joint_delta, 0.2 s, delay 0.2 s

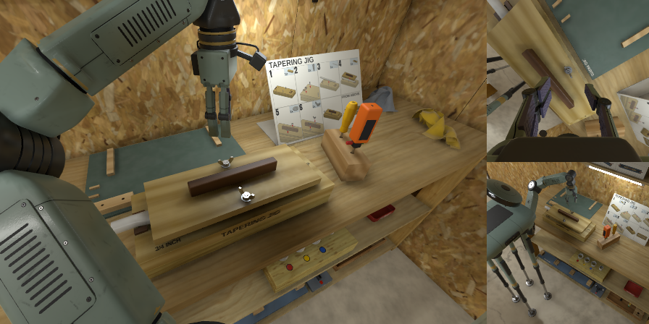R joints -32 116 62 94 59 113 48, 621 -167 241, 0 0 -100, 83 -55 0, 60. Torso joints 618. Base. Camera 233 -35 476, 68 -32 -66, -42 -91 0

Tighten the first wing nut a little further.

done
